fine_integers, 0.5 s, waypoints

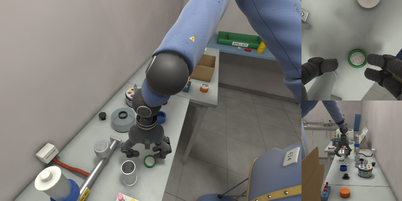R 543 131 46, 0 0 -100, -78 -62 0, 49, tips 0 -36 159, 15 35 160, -15 35 161. Camera 393 352 545, 41 -64 -65, -83 -56 3
54314,13064,4643,28288,-13602,0,4880,0,-3615,15917,1517,3512,16043,-1517,3519,16064

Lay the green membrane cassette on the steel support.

53052,12698,3401,28121,-13992,25,4905,0,-3595,15915,1517,3520,16034,-1517,3527,16055
